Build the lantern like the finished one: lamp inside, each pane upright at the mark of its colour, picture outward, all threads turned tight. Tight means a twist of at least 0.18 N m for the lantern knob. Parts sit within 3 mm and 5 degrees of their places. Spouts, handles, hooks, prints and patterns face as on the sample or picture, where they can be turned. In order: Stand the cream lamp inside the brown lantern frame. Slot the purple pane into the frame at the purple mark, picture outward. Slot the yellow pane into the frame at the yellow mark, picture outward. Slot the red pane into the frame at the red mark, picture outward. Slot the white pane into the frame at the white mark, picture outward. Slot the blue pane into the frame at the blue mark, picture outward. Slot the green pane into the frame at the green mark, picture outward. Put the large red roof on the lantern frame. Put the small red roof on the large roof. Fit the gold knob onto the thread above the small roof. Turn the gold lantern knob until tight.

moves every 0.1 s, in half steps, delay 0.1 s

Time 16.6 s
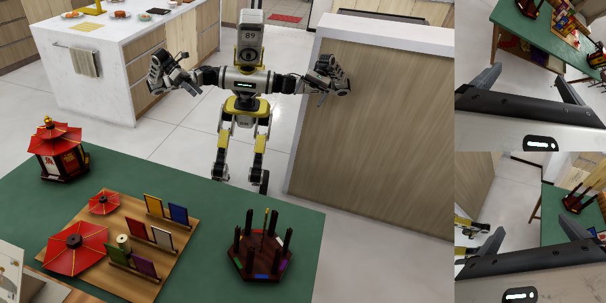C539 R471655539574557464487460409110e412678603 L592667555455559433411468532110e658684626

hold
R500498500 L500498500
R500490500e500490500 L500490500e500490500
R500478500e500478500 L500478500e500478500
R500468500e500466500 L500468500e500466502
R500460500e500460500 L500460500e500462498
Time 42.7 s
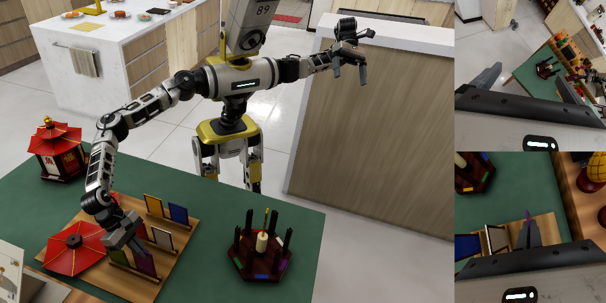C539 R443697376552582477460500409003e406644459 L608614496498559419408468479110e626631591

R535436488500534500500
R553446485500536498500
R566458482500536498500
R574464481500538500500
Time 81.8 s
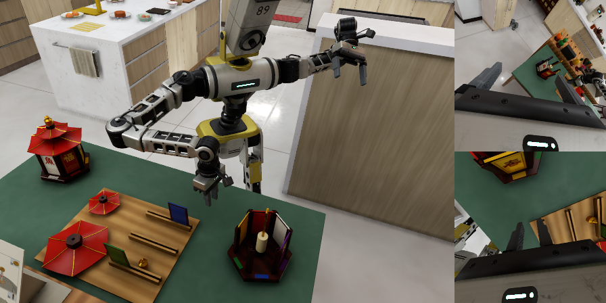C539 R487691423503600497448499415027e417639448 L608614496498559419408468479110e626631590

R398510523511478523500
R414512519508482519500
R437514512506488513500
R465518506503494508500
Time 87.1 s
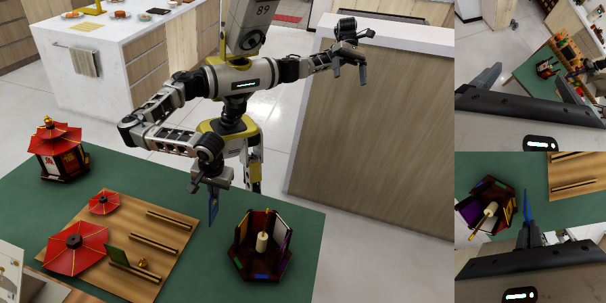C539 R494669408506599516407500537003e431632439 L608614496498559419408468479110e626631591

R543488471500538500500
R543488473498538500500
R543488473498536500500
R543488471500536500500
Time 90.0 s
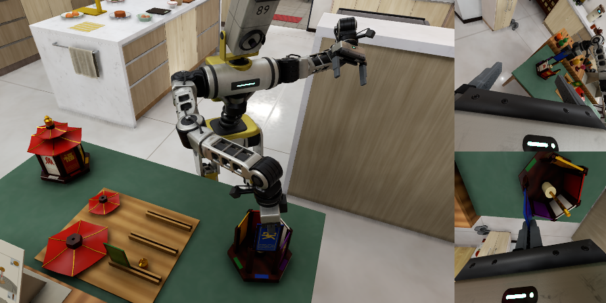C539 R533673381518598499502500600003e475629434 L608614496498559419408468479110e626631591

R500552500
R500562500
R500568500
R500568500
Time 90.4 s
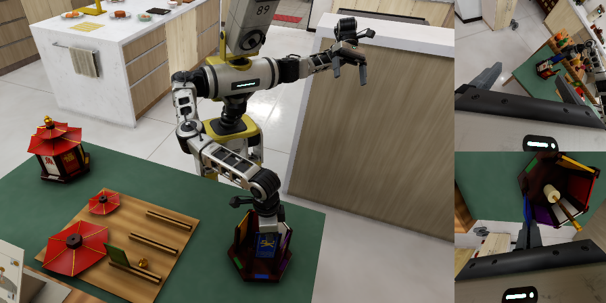C539 R533684381517598499502500600003e475634434 L608614496498559419408468479110e626631591

R500564500
R500556500
R500544500
R500530500
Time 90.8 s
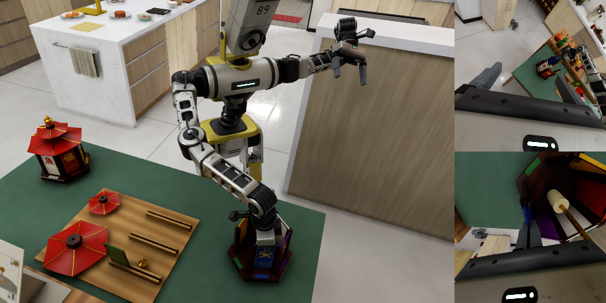C539 R533697381518598500502500600003e476640435 L608614496498559419408468479110e626631591

R500520500
R500514500
R500508500
hold
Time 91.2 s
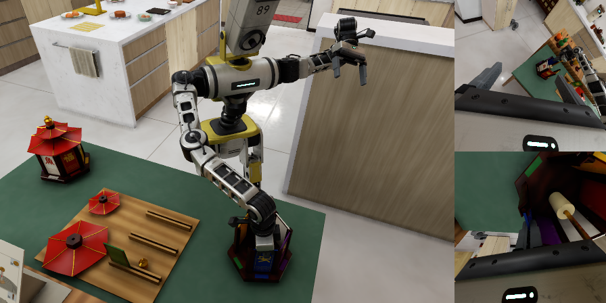C539 R533703381518598499502500600003e477643436 L608614496498559419408468479110e626631591

hold
R500502500500500500517
hold
hold
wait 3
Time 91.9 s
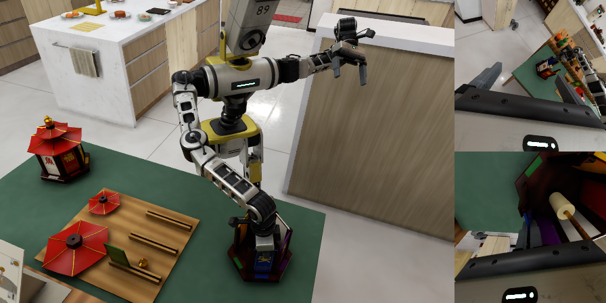C539 R533703381517598499502500600012e477643436 L608614496498559419408468479110e626631591

hold
hold
R500498500
R498490500
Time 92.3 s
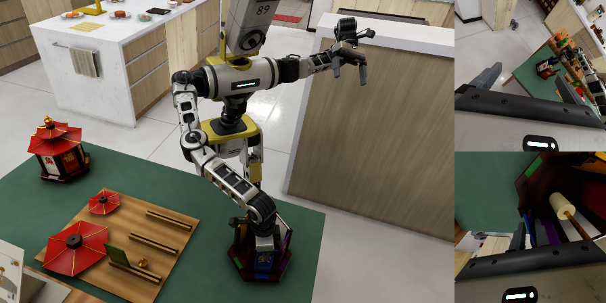C539 R533703381517598499502500600020e477643436 L608614496498559419408468479110e626631591

R498478500
R498458500500502502500
R492444499501502506503
R458446501502506516500
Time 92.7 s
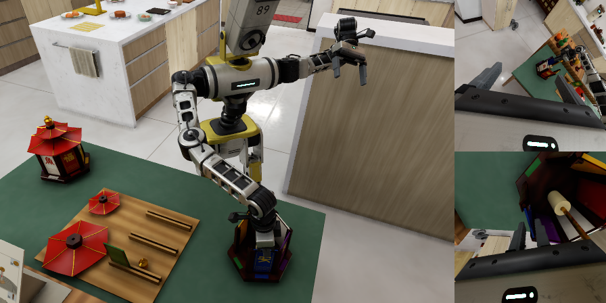C539 R533696381516599499503500600020e476641435 L608614496498559419408468479110e626631591

R422460504501508524500
R398478503501510528500
R390494504503510528500
R388500506503510526500
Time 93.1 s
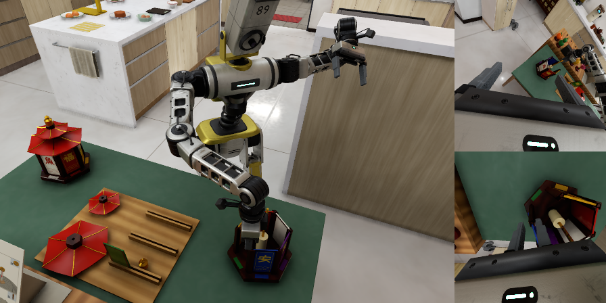C539 R515689381499600500509501600023e467635433 L608614496498559419408468479110e626631591

R388502506503508526503
R388504506505508526500
R388504506505510524500
R390504506505510524500
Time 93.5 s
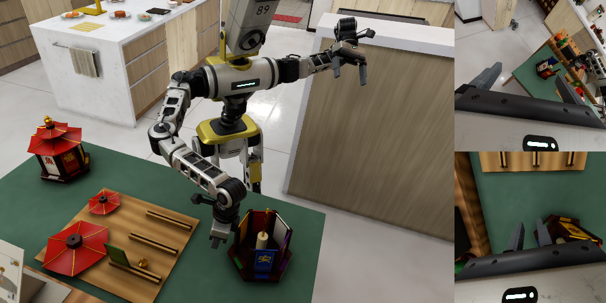C539 R491690382480598503516500599026e454634433 L608614496498559419408468479110e626631591

R390504506505508526500
R390502506505508526500
R390502506505508524503
R388502506507510523500
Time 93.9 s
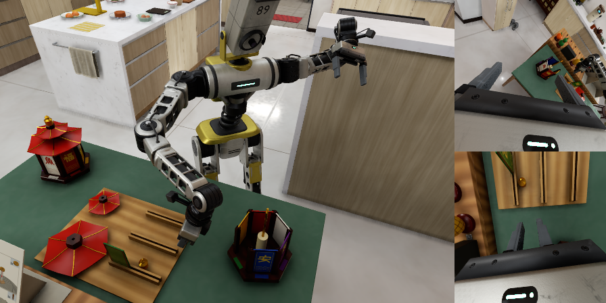C539 R467690383463593508522500598026e443634435 L608614496498559419408468479110e626631591

R388502508507510525500
R390502507507508525500
R392502505507508523500
R392504505507508523500
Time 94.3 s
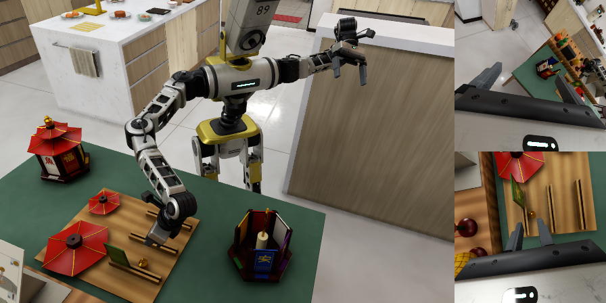C539 R443691385448584515529500596029e436634437 L608614496498559419408468479110e626631591

R394506507507508523503
R408508507506508519500
R428510505506506515500
R456514501503504510500
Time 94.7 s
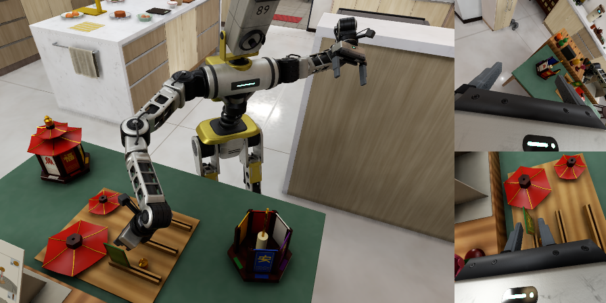C539 R422692386437574523535500594032e431635439 L608614496498559419408468479110e626631591

R480516500501502506500
R494510501
hold
hold
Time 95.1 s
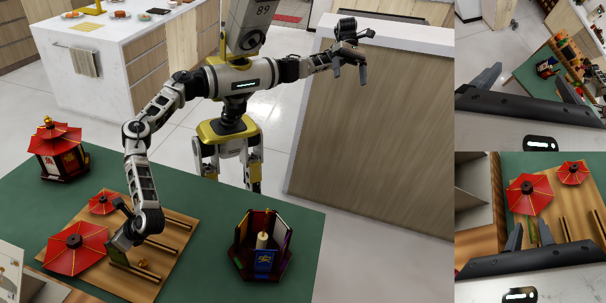C539 R417695386435572525536500593032e432637439 L608614496498559419408468479110e626631591

R500506500
R496516500
R492528501
R490536503
R488540503
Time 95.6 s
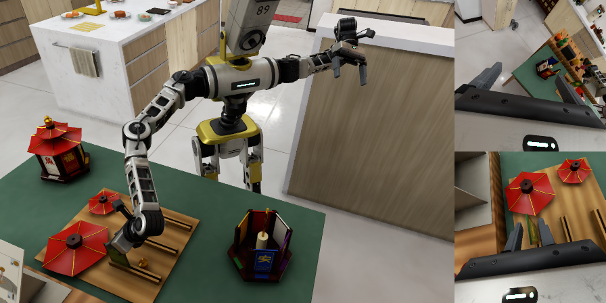C539 R416698386435572525536501593032e432639439 L608614496498559419408468479110e626631591

R488540503
R492530501
R496520500
R498508500
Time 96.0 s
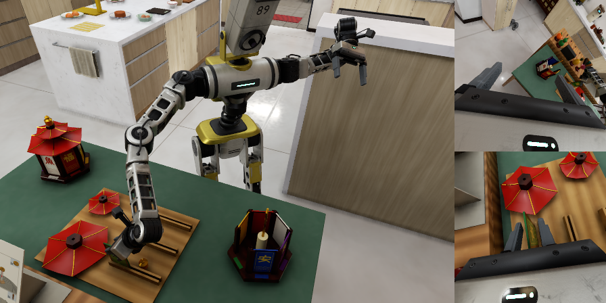C539 R414706387435571525536500593032e433642439 L608614496498559419408468479110e626631591

hold
R500500500500500500468
hold
R500502500
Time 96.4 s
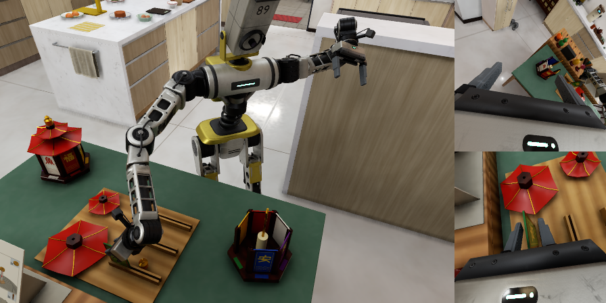C539 R414707387435572525536501593032e433643439 L608614496498559419408468479110e626631591

hold
hold
hold
R500492500
R500478500500498500500
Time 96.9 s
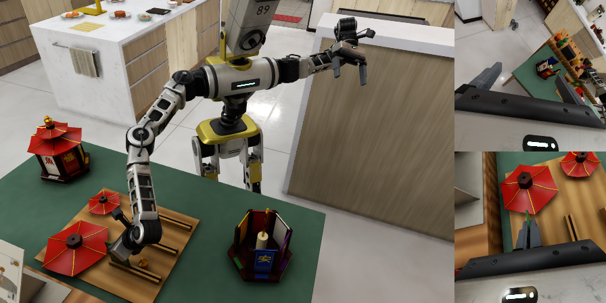C539 R414707387435572525536500593003e434643439 L608614496498559419408468479110e626631591

R498456500500494500500e476468505
R498442498500488500500
R503442496500478500500
R511448495500468500500
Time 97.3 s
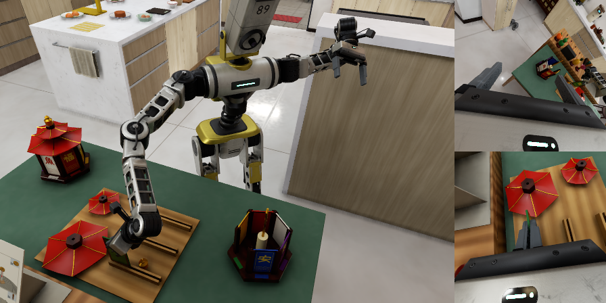C539 R414699387434572521531500595003e429637441 L608614496498559419408468479110e626630591

R520454496500464500500
R528460495500464500500
R534466496502462500500
R540470495502462500500
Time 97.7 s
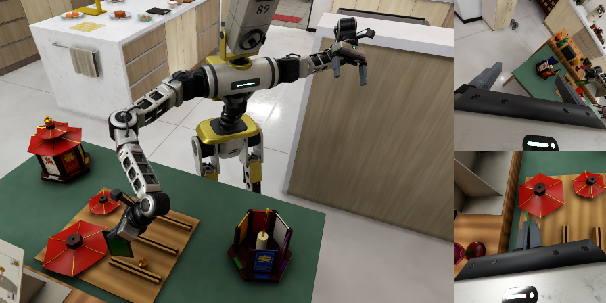C539 R419688386430572501502500600003e420631445 L608614496498559419408468479110e626630591

R544474497500464500500
R548476496500464500500
R552480496500462500500
R556480495500462500500
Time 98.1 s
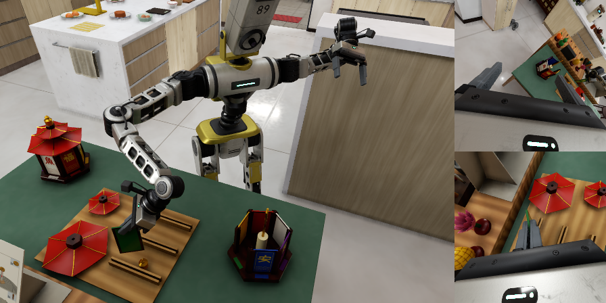C539 R427683385432572485478500598003e418629447 L608614496498559419408468479110e626630591

R558482497500462500500
R558484497500462500500
R560486499500464500500
R562484498500464500500e506484497
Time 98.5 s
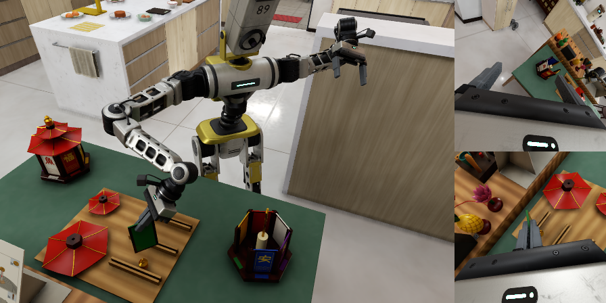C539 R440679384439571466451500587003e417628447 L608614496498559419408468479110e626630591

R564486498500462500500e504488498
R564486498500462500500e504494498
R564486498502462500500e507496495
R566486498500462498500e509490495
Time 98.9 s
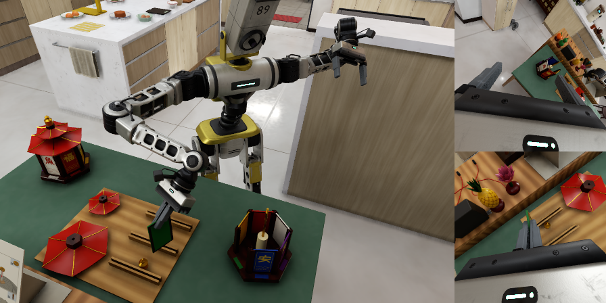C539 R453676384451571450429500570003e418626446 L608614496498559419408468479110e626631591

R566486500500462498500e509494495
R564486500500462500500e509494495
R564486500500462500500
R567486502500462500500
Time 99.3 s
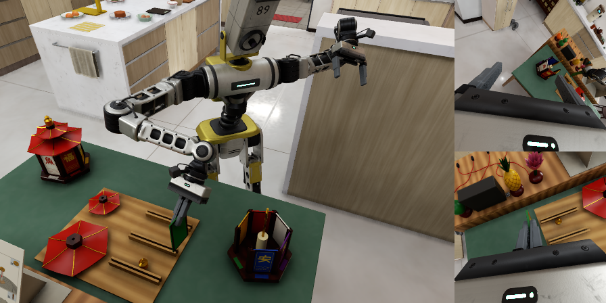C539 R468672384467572439412500547003e420624445 L608614496498559419408468479110e626631590

R567486502500462500500
R567486502500464500500
R567486502500462498500
R567486504500462498500
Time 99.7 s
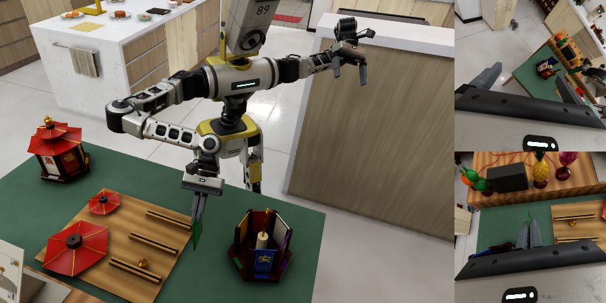C539 R482669384485572432402499521003e422623444 L608614496498559419408468479110e626631590

R565486504500462500500
R565486504500462500500e513486494
R567488502500462500500e517490492
R567488504500462500500e515494492
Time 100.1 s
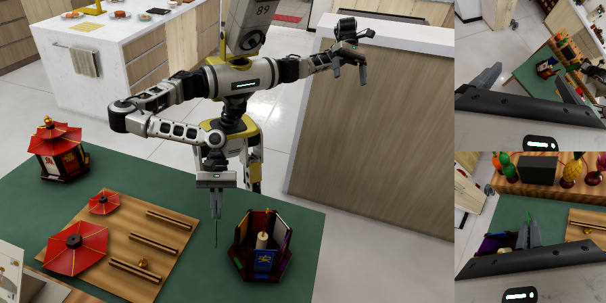C539 R496666385505572430400500492003e424621443 L608614496498559419408468479110e626631590

R565490506500462500500
R563490506500464500500
R557496505500468498500
R547500504500474498500
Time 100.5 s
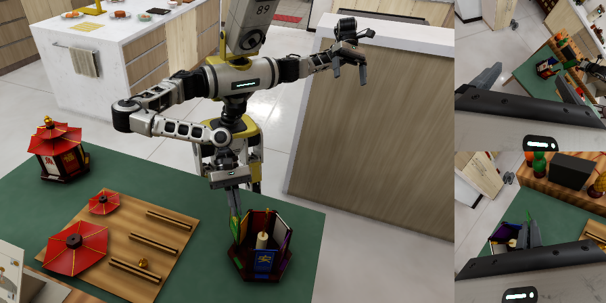C539 R511664386524572435406499465003e428620441 L608614496498559419408468479110e626631591

R529506503500484500500
R514510502500490500500
R506508501
hold
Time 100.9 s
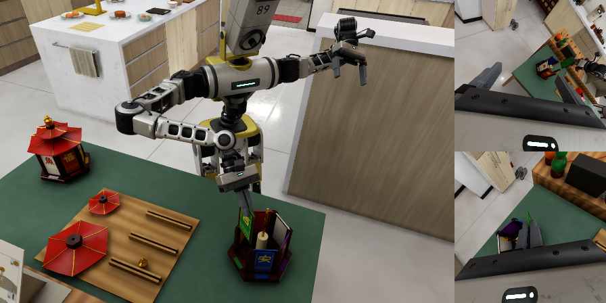C539 R518665387534572439412500452003e430622440 L608614496498559419408468479110e626631591

hold
R500508500
R498516500
R498520500
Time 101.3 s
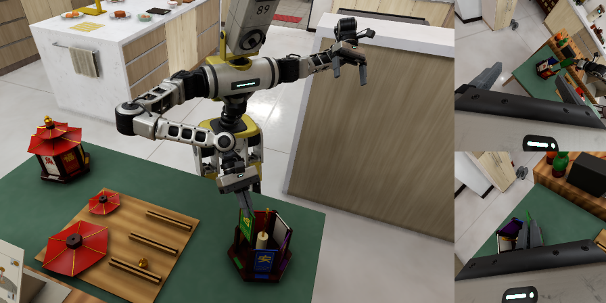C539 R518667387534572439412500452003e430622440 L608614496498559419408468479110e626631591

R498518500
R498518500
R500520500
R500528500
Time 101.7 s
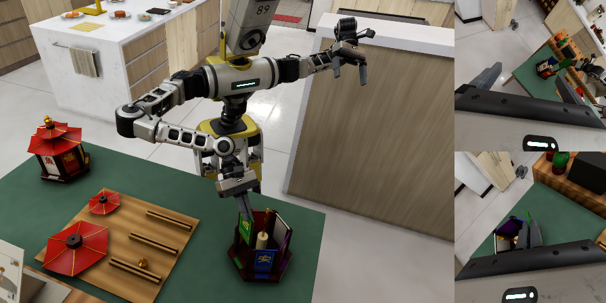C539 R518671387534572439412500452003e430624440 L608614496498559419408468479110e626631591

R500538500e506510497
R500552500e504512498
R500562500
R500570500
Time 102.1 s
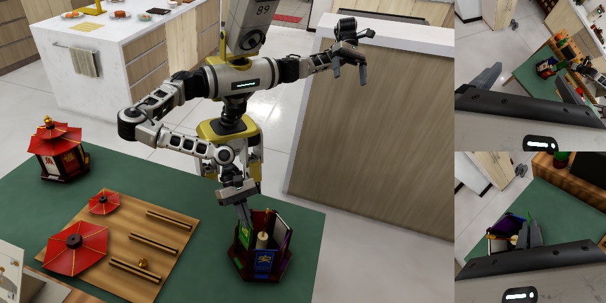C539 R518680387534571439412500452003e431626439 L608614496498559419408468479110e626631591

R500570500
R498564500
R500556500
R500544500
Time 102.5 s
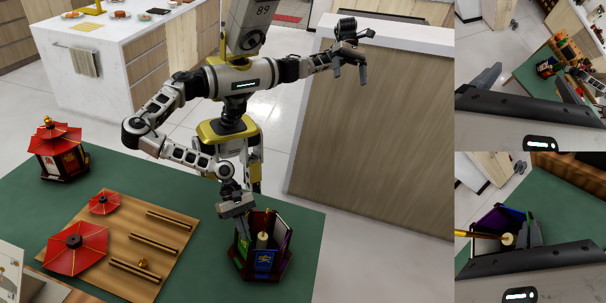C539 R518695387534572439412500452003e432633439 L608614496498559419408468479110e626631590

R500530500
R498520500
R498514500
R500508500
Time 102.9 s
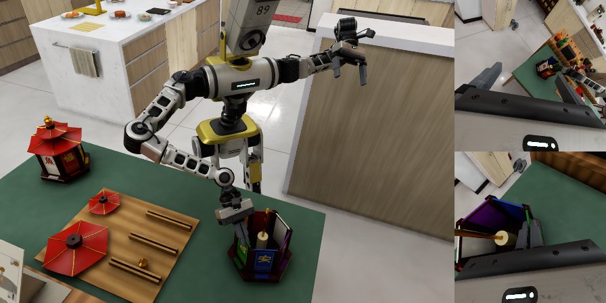C539 R518701387534572439412500452003e433638439 L608614496498559419408468479110e626631590

hold
hold
R500500500500500500517
hold
hold
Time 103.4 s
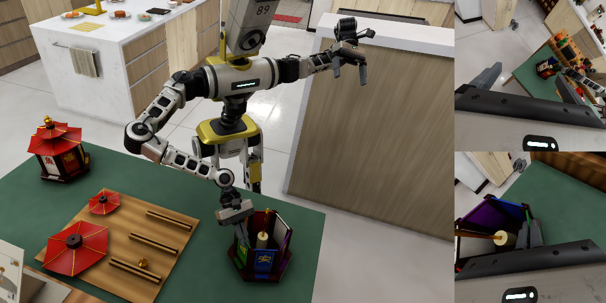C539 R518701387534572439412500452003e434638439 L608614496498559419408468479110e626631590

R500500500
R500498500
R498490502e502486498
R499478504e498478498
R497456506500502500500e492476501
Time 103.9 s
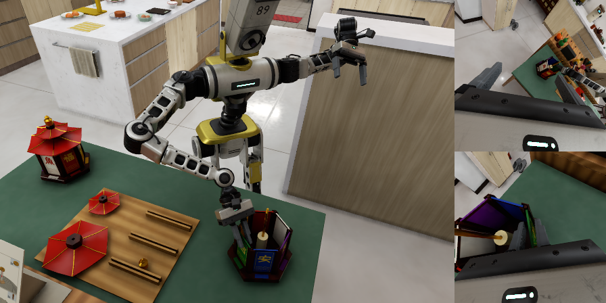C539 R518700387534572439412500452020e433636438 L608614496498559419408468479110e626631590

R487442508502508500506
R453450510500518500500
R417470512500528500505
R395492511500532500500
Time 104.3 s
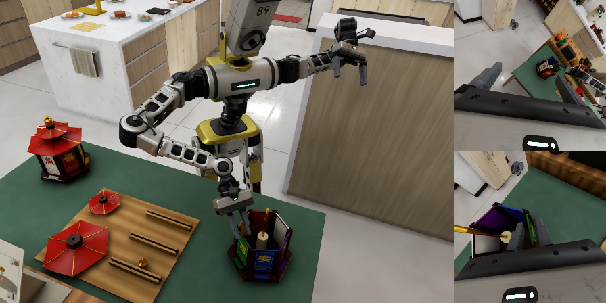C539 R513691389530572437409500458026e429632440 L608614496498559419408468479110e626631590

R388506510500532500504
R388514510500530502500e437498544
R388514510500528502504e441498548
R388516510500528500500e444500551
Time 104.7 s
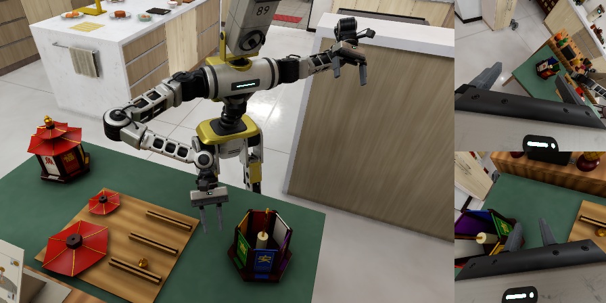C539 R490691391514572432402500480035e415632449 L608614496498559419408468479110e626631590

R389520512500528500505e446498553
R388518510500528500500
R388518510500528500504
R389518512500528500500
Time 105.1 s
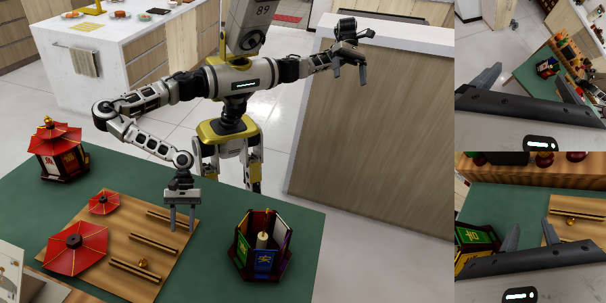C539 R465694394500572430400500501044e403632460 L608614496498559419408468479110e626631591

R389516512500528500504
R389516512500528502500
R389518512500530502505
R389518512500530500500
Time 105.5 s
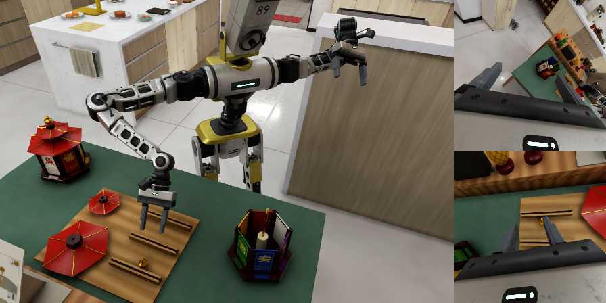C539 R441698396485572432402500521052e395631473 L608614496498559419408468479110e626631590

R389518512500528500504
R389516512500528500500
R389516514502528500504
R389516514502528500500
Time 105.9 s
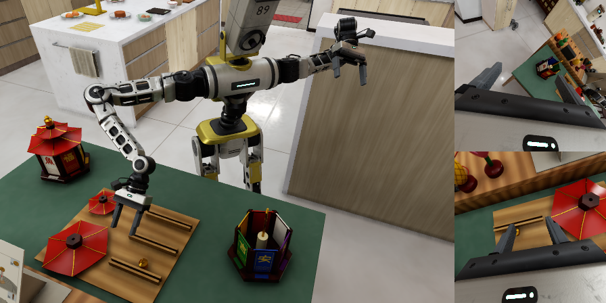C539 R417702399471572437409500542061e391630482 L608614496498559419408468479110e626631590

R389518514500528500504e491498525
R391520513500528500500e494500519
R395520513500526500503e496502513
R407522513500524502500e499502504 Le494496503
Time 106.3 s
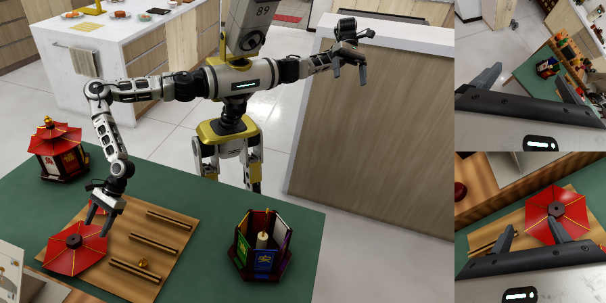C539 R393706401459572444420500560069e389629488 L608614496498559419408468479110e626631590

R425522511500520502500
R454520506500512500500
R478520503500506500500
R494512501
